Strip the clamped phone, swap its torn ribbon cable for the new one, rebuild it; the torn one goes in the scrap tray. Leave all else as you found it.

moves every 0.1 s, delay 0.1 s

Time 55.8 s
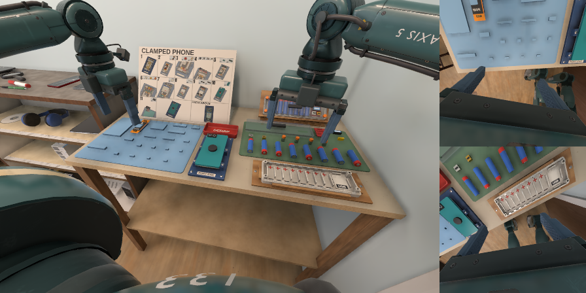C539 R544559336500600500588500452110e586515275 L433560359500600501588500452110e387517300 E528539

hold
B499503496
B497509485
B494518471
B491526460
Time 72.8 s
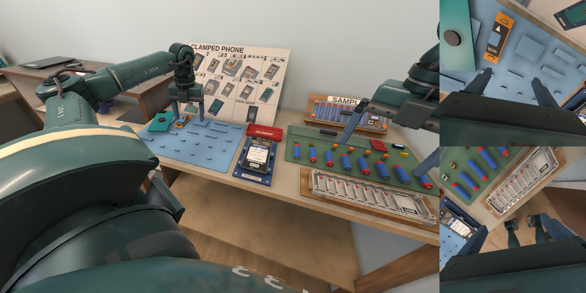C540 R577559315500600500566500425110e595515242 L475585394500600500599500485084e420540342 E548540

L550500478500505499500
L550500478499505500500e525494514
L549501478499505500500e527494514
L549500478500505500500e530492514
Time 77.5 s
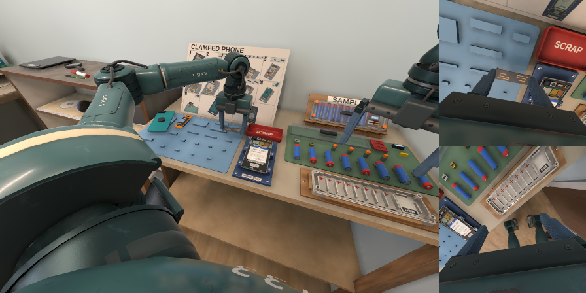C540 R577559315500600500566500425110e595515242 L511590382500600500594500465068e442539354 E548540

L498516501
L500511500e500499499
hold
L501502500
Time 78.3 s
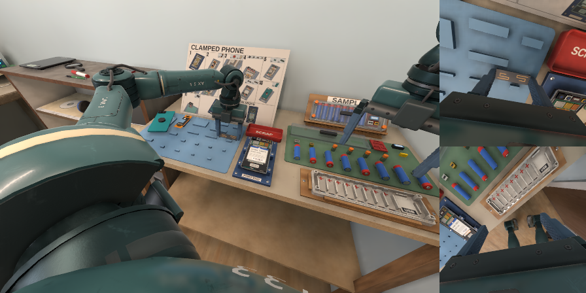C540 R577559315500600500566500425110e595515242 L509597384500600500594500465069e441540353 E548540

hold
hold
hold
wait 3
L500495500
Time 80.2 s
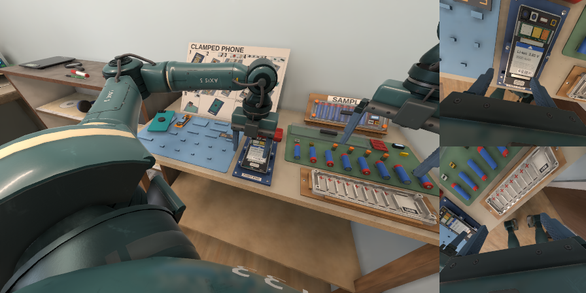C540 R577559315500600500566500425110e595515242 L523585346500600500594500465076e448535355 E548540

L505506485
L502505494
hold
hold
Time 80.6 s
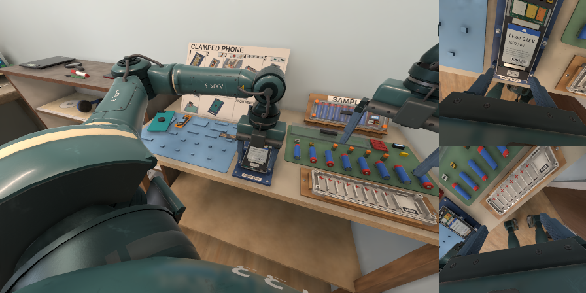C540 R577559315500600500566500425110e595515242 L525587340500600500594500465076e452535356 E548540

hold
L500504501
L500508501
L500510501
L500509500
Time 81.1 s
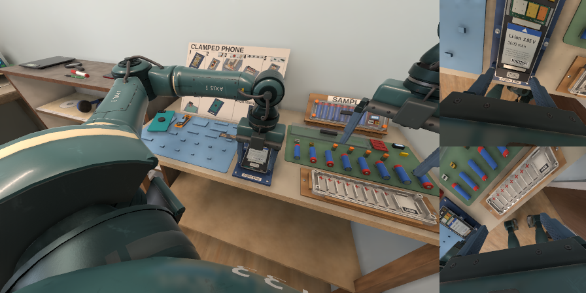C540 R577559315500600500566500425110e595515242 L525589340500600500594500465076e452536356 E548540

L500506500
hold
hold
hold
L500499500500500500460
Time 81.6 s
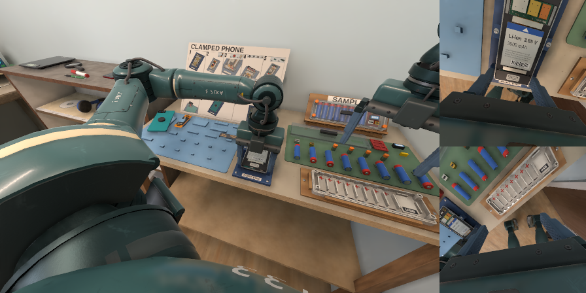C540 R577559315500600500566500425110e595515242 L525591340500600500594500465076e452537356 E548540

L500499500500500500460
L500500500500500500460
L500500500500500500490
L500500500500500500490
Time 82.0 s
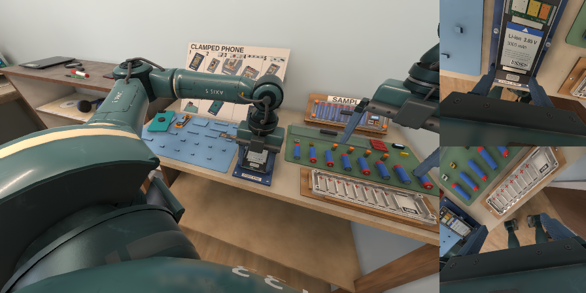C540 R577559315500600500566500425110e595515242 L526591340500600500594500465068e452537356 E548540

L500500500500500500490
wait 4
L500496500
L499492500
L498487501
L495488504
L486490510
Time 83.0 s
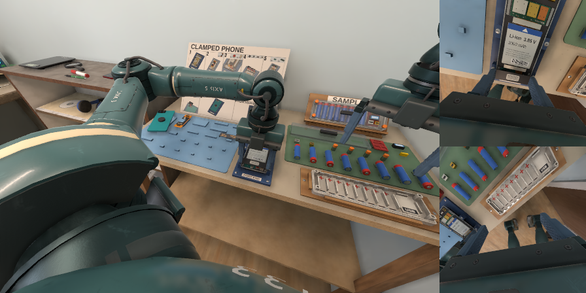C540 R577559315500600500566500425110e595515242 L525588340500600500594500465068e452536356 E548540

L476493517
L466496523
L460498527
L459502528
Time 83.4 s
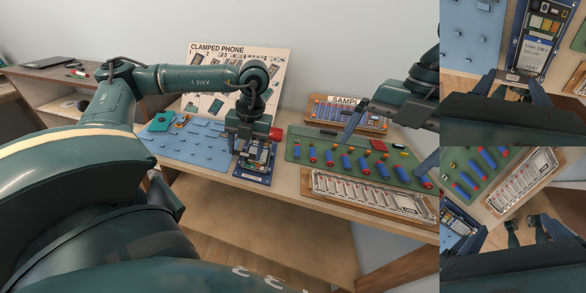C540 R577559315500600500566500425110e595515242 L516585346500600500593499465068e442537353 E548540

L462507526500499500500
L471516520
L481523513
L491523507501500500500
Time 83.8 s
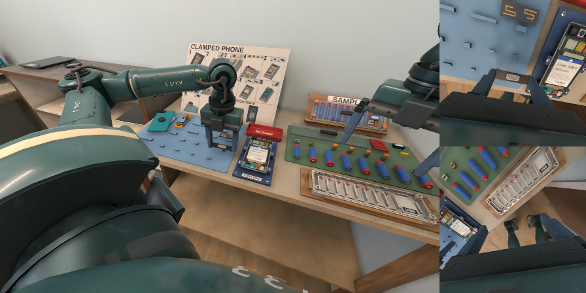C540 R577559315500600500566500425110e595515242 L501588357501600499594499465068e427540347 E548540

L496518502
L499513500
L500509500
L501505500
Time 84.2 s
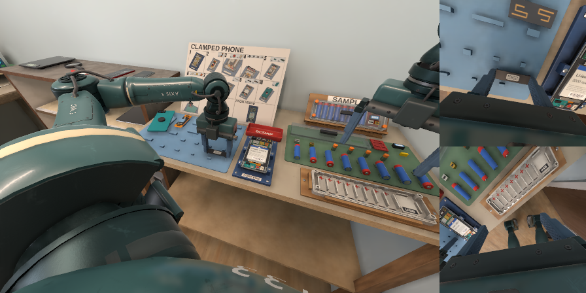C540 R577559315500600500566500425110e595515242 L499596359501600500594499465068e424541345 E548540

hold
hold
L500501500500500500510
L500500500500500500508
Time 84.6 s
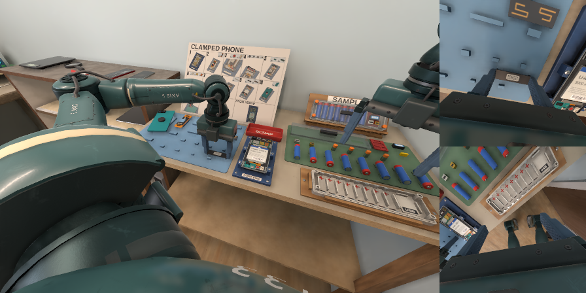C540 R577559315500600500566500425110e595515242 L499597359501600500594500465068e425541346 E548540

hold
hold
hold
hold
hold
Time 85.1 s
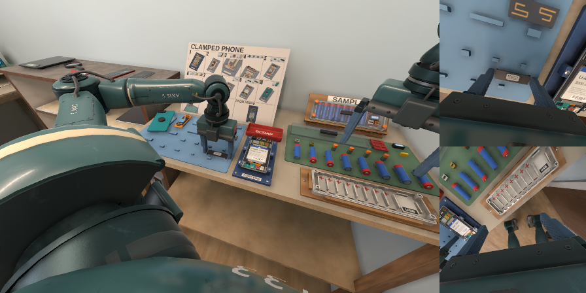C540 R577559315500600500566500425110e595515242 L499597359500600500594500465076e425541346 E548540

L500495500
L501489499
L506480499
L514475498
L527477496e525491513
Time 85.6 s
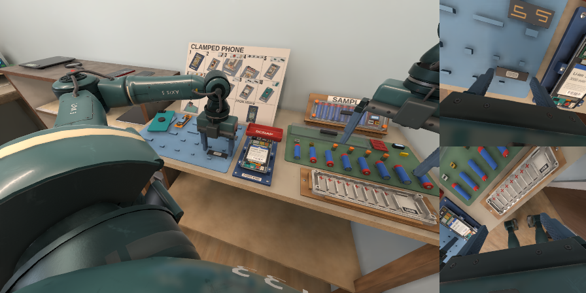C540 R577559315500600500566500425110e595515242 L500593358501600500594500465076e425541346 E548540

L539483493e538488518
L547490492
L549497492500501500500
L544502492
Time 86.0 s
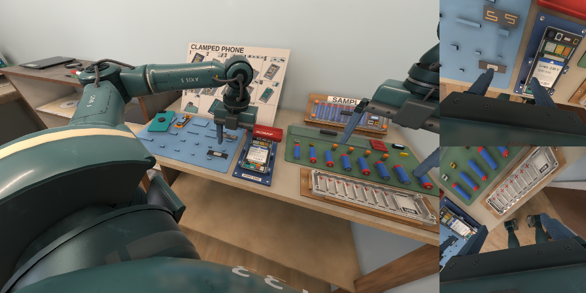C540 R577559315500600500566500425110e595515242 L514585356500600500594500465076e439537352 E548540

L537504493
L524505496
L513506498
L505505500
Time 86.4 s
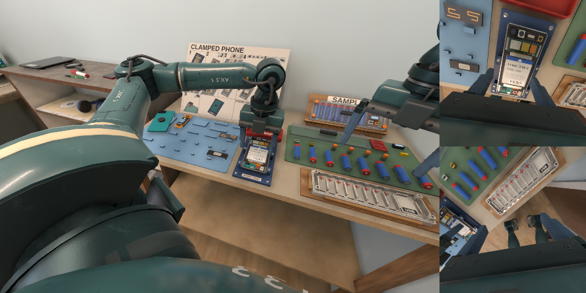C540 R577559315500600500566500425110e595515242 L529587353500600500593500464076e454536356 E548540

hold
hold
hold
L500505500500500500487
L500509500
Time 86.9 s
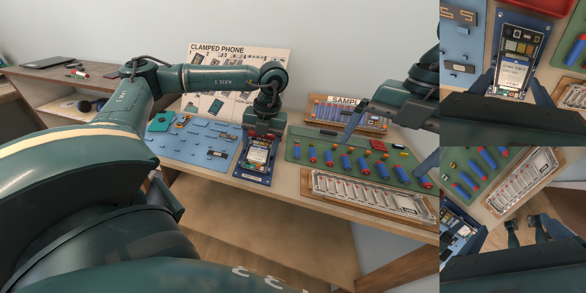C540 R577559315500600500566500425110e595515242 L530588353500600500593500464076e455536356 E548540

L500511500
L500509500
L500506500
hold
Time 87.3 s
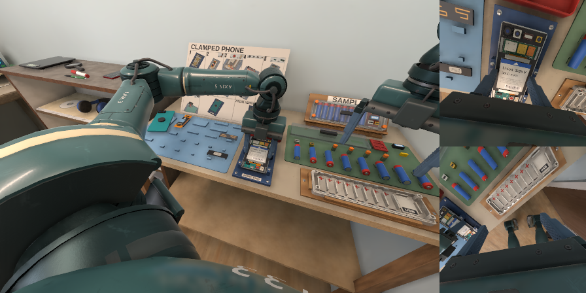C540 R577559315500600500566500425110e595515242 L531591353500600500593500464063e456538356 E548540

hold
L500503500499500500493
hold
hold
L500503500500500500493
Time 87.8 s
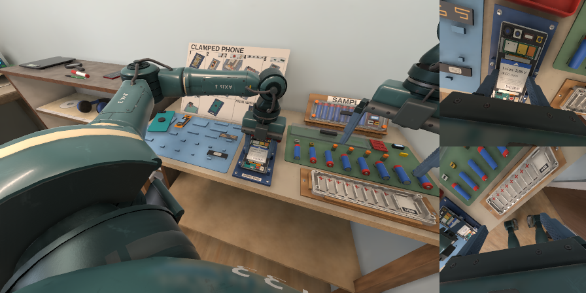C540 R577559315500600500566500425110e595515242 L531591353500600500594500465058e456538357 E548540

hold
L500503500500500500493
L500503500500500500504
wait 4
L500498500
L500493500
L499487502
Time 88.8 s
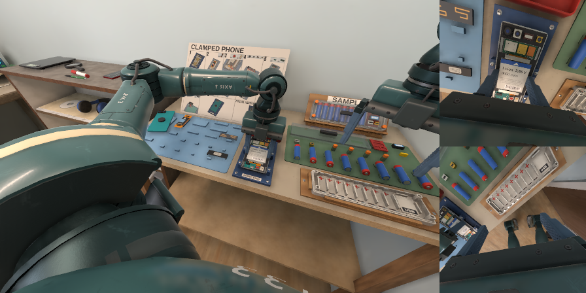C540 R577559315500600500566500425110e595515242 L531591353500600500594500465057e456538356 E548540

L496484505
L488489513
L479492523
L469495532
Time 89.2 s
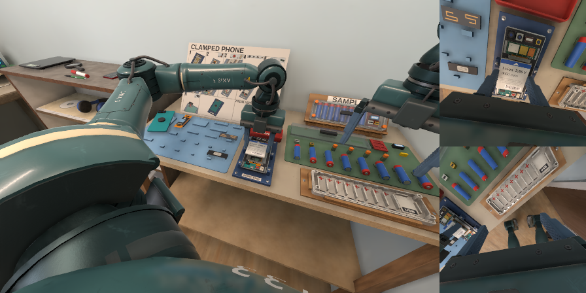C540 R577559315500600500566500425110e595515242 L528587355500600500593500464057e454537356 E548540

L464498538e468500492
L462500541
L461500542
L461500541
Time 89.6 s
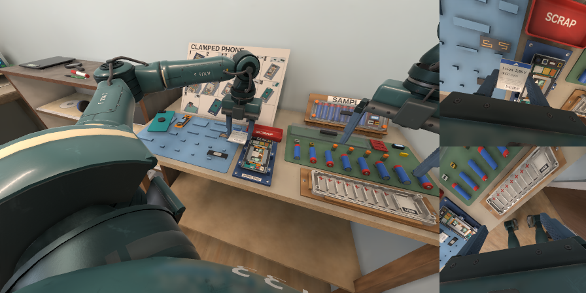C540 R577559315500600500566500425110e595515242 L517585368500600499593499465057e442537353 E548540

L461500541
L462500541501499500500
L462500541
L461500540
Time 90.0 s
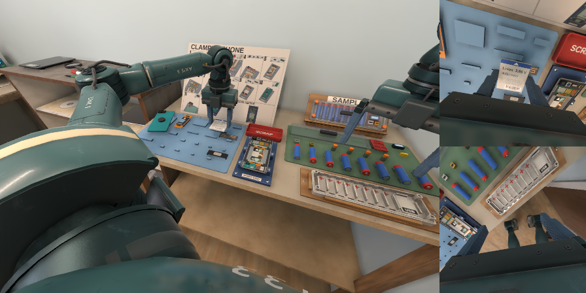C540 R577559315500600500566500425110e595515242 L499585388501600500594499465057e434538351 E548540

L462502539
L468510534
L476518527
L486521515
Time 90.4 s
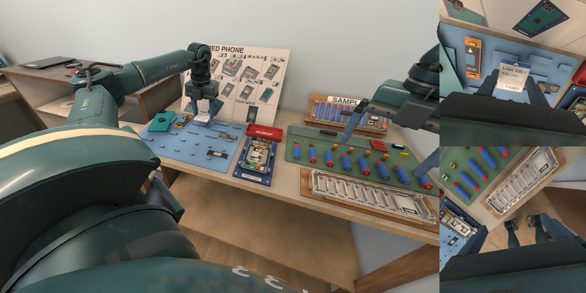C540 R577559315500600500566500425110e595515242 L485586402501600500594499465057e432539350 E548540

L494519507
L499514501
L500510500
hold
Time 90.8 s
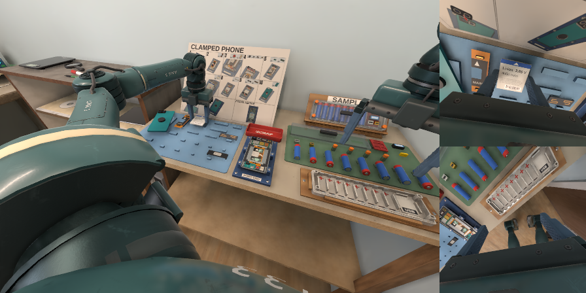C540 R577559315500600500566500425110e595515242 L480594408501600500594499465057e432541350 E548540

L501502500
hold
hold
L500501500500500500510
L500500500500500500506
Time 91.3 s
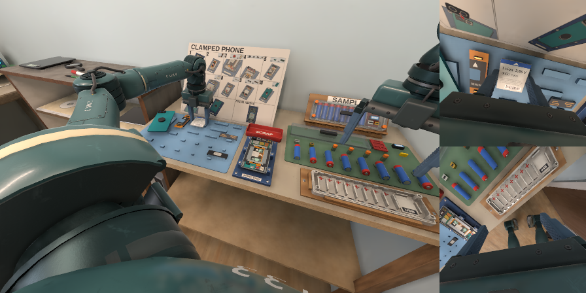C540 R577559315500600500566500425110e595515242 L480596408501600500594499465057e432541350 E548540

hold
hold
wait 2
L501494499
L502487498
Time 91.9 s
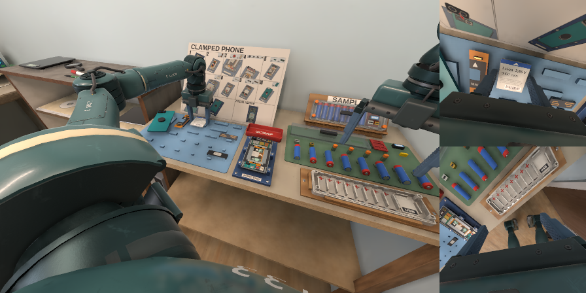C540 R577559315500600500566500425110e595515242 L480595408501600500594499465063e432541350 E548540

L508479490
L516476480
L525480467e496494497
L531489459e497496498
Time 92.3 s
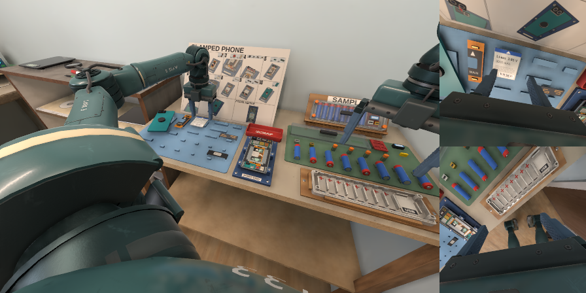C540 R577559315500600500566500425110e595515242 L485587402501600501594500465063e432540349 E548540

L534496454e500498500
L536500453e505498502
L536501453
L536500453
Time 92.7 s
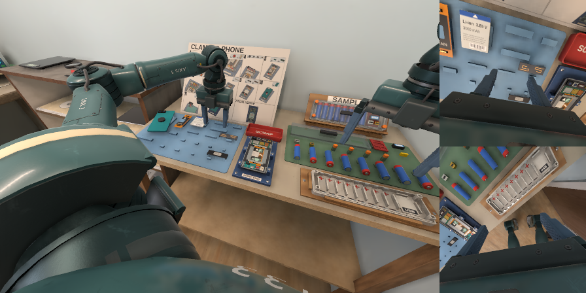C540 R577559315500600500566500425110e595515242 L499585383500600501594500465063e431538349 E548540

L535500453499501500500
L535500454
L536501454
L536501454
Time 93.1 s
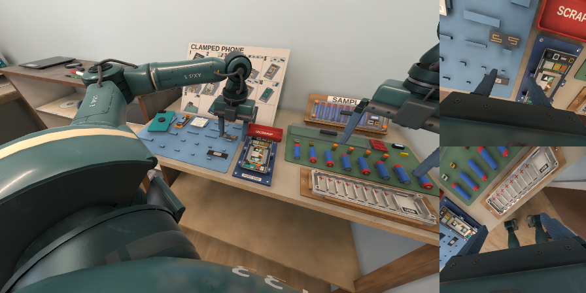C540 R577559315500600500566500425110e595515242 L513585364500600501594500465063e438538352 E548540

L532501457e529494508
L528502463e528492506
L520505474e520496504
L511507485
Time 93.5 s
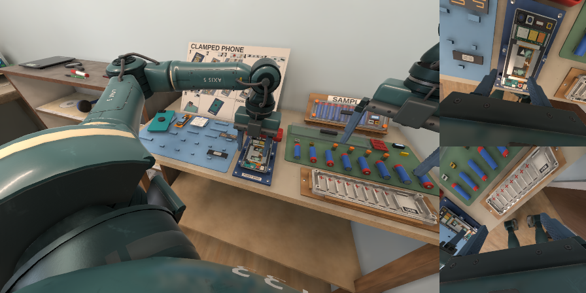C540 R577558315500600500566500425110e595514242 L525585347500600501594500465063e450534355 E548540

L504505494
hold
hold
L500500501
L500501501499500500489
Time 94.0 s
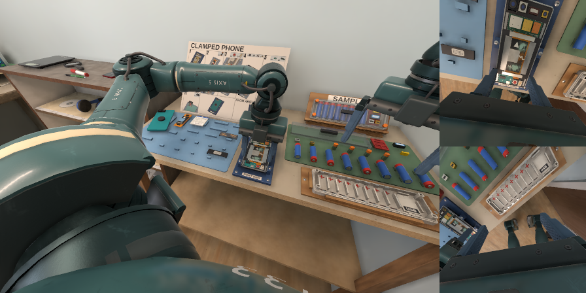C540 R577558315500600500566500425110e595514242 L527587344500600500594500465063e453534356 E548540

L500504500
L500508500500500500500
L500509500
L500508500
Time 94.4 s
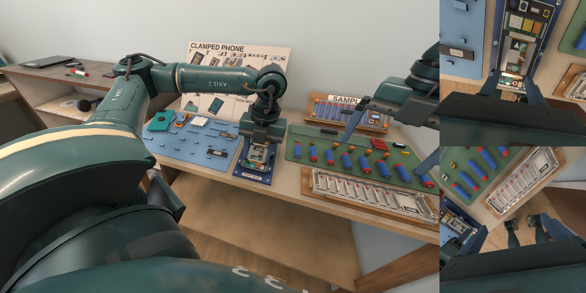C540 R577558315500600500566500425110e595514242 L527588344500600500594500465052e453535356 E548540

L500505500
hold
hold
L499500500500500500460
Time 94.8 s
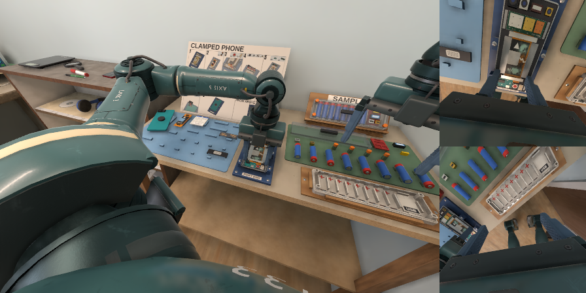C540 R577558315500600500566500425110e595514242 L527590344500600500594500465052e453536356 E548540

L499500500500500500460
L500500500500500500460
L500500500500500500490
L500500500500500500490
L500500500500500500490
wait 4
L500495500
L499490501
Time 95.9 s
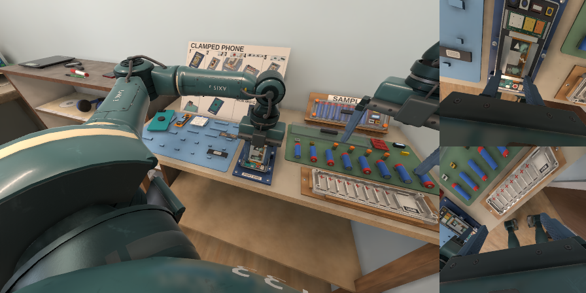C540 R577558315500600500566500425110e595514242 L527590344500600500594500465045e453536356 E548540

L497486503
L492488507
L481490516
L470493525
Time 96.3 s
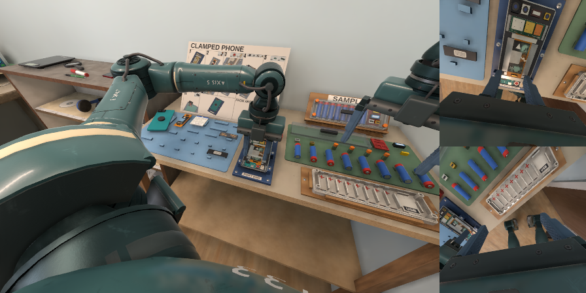C540 R577558315500600500566500425110e595514242 L526586346500600500593500464045e451535356 E548540

L462497532
L458499535
L456500536
L455500536
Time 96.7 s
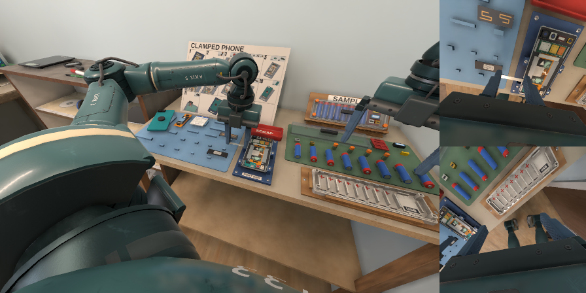C540 R577558315500600500566500425110e595514242 L512584358500600500594499465045e437537352 E548540

L456502536
L458504535500499500500
L465514528
L475523520
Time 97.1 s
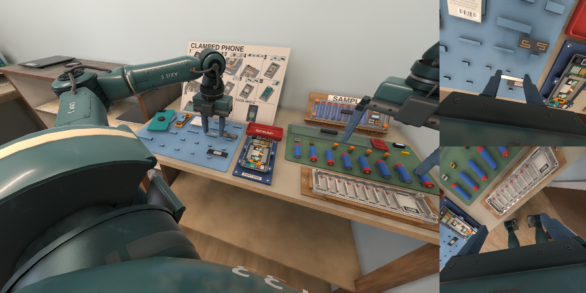C540 R577558315500600500566500425110e595514242 L494585373501600499594499465045e424540345 E548540

L487525511
L495521505501500500500
L499516501
L500511500
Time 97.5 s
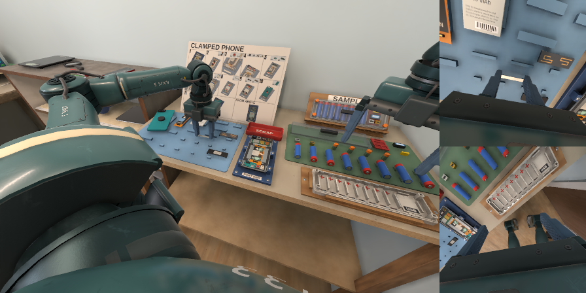C540 R577558315500600500566500425110e595514242 L487594379501600500594499465045e421541343 E548540

hold
hold
hold
L500501500500500500510
L500500500500500500507
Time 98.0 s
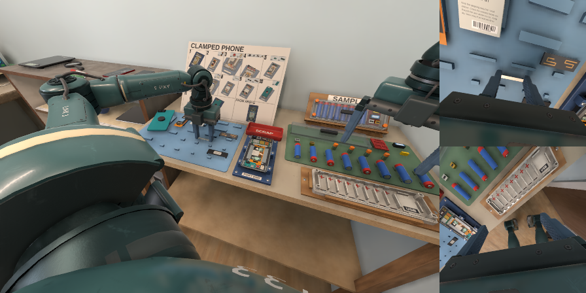C540 R577558315500600500566500425110e595514242 L487596379501600500594499465045e420541343 E548540

hold
hold
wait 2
L501494500
L502487499
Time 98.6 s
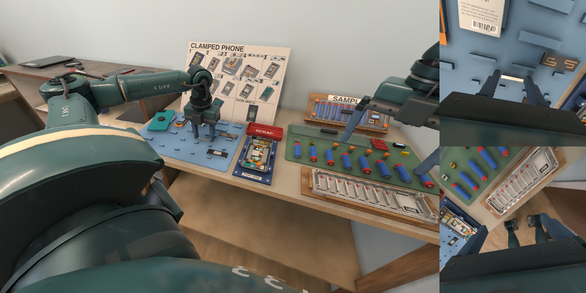C540 R577558315500600500566500425110e595514242 L487596379501600500594499465052e420541343 E548540

L508478497
L518473494
L532477489
Re500500500 L545485485e531490518
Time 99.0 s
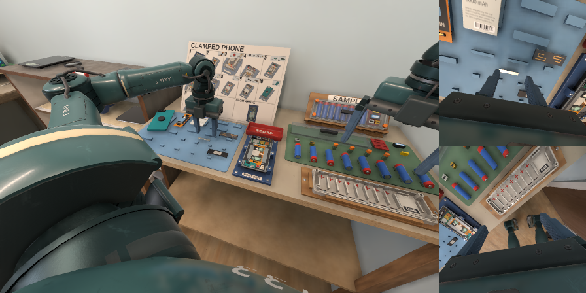C540 R577558315500600500566500425110e595514242 L490588377501600500594499465052e423540344 E548540

L552493482e537487519
L553497482e540490518
L552500481e542495516
L552501482500501500500e546495514
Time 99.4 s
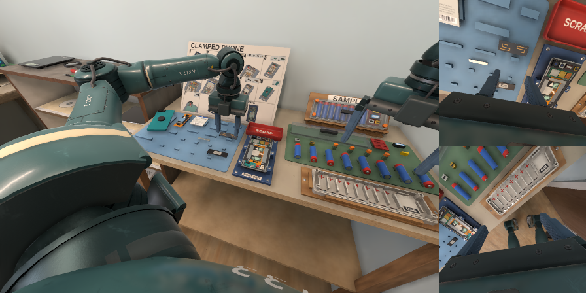C540 R577558315500600500566500425110e595514242 L510584370500600500594500465052e437536352 E548540

L549501484e542494510
L542503486
L528505490
L516506494
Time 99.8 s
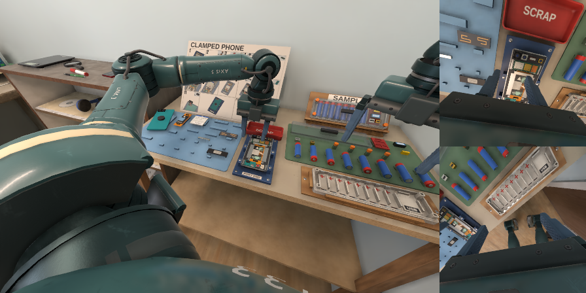C540 R577557315500600500566500425110e595514242 L529584363500600500593500464052e455533356 E548540

L506505498
hold
hold
L500500500
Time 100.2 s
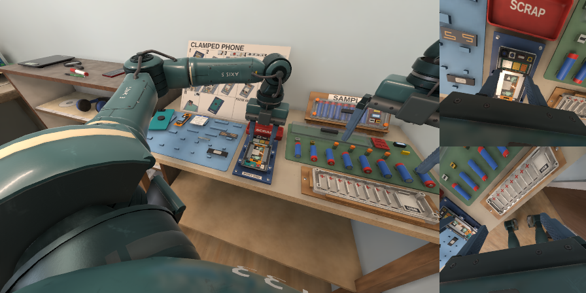C540 R577557315500600500566500425110e595514242 L534586362500600500593500464052e459534357 E548540

hold
L500504500
L500508500
L499510500
L500509500
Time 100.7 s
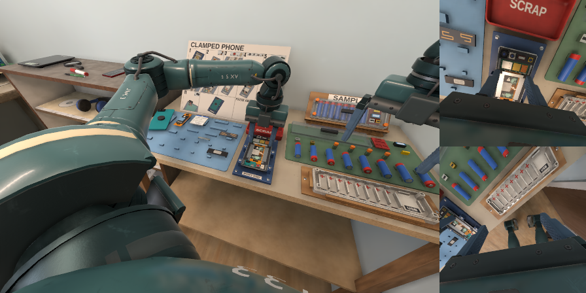C540 R577557315500600500566500425110e595514242 L534588362500600500593500464052e459534357 E548540

hold
hold
hold
L500500501499500500460
L500500501499500500460
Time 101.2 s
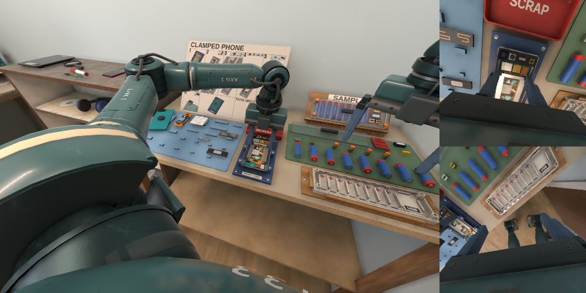C540 R577557315500600500566500425110e595514242 L534589362500600500593500464052e459535357 E548540

L500501500500500500460
L499500500501500500460
L499500500500500500490
L499500500500500500490
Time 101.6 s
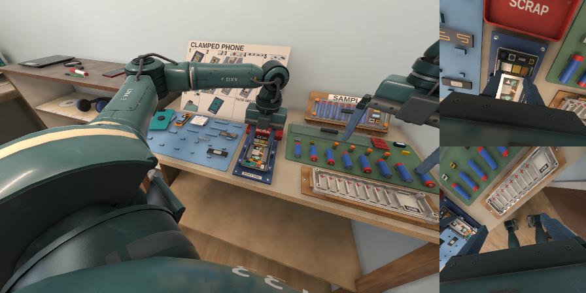C540 R577557315500600500566500425110e595514242 L534589362501600500593499464045e459535357 E548540

L499500500500500500490
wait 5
L499496500
L499491500
L495485501
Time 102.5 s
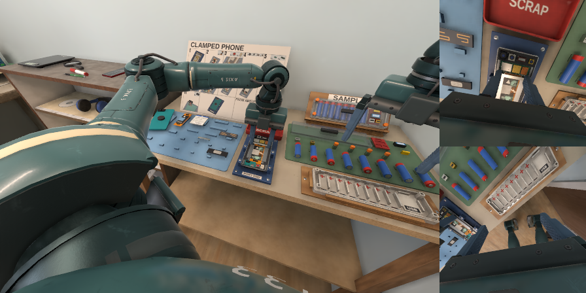C540 R577557315500600500566500425110e595514242 L534589362501600500593499464045e459535357 E548540

L490486503
L477490507
L463494511
L452498515
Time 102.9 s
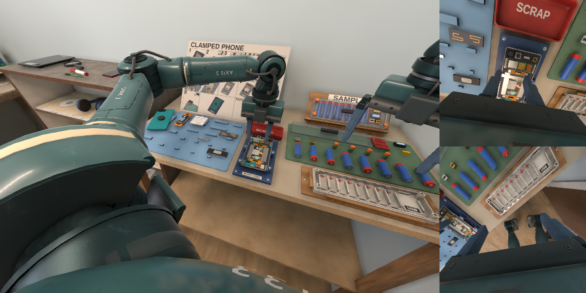C540 R577557315500600500566500425110e595514242 L529584363501600500593499464045e454534356 E548540

L449502516
L457513514
L468523510e472504489
L482526505e485503494
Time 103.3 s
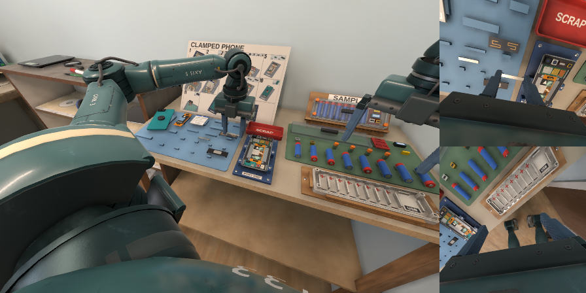C540 R577557315500600500566500425110e595514242 L510585370501600500593499464045e437537352 E548540

L492521502500499500500
L498516501
L500511500
L500506500
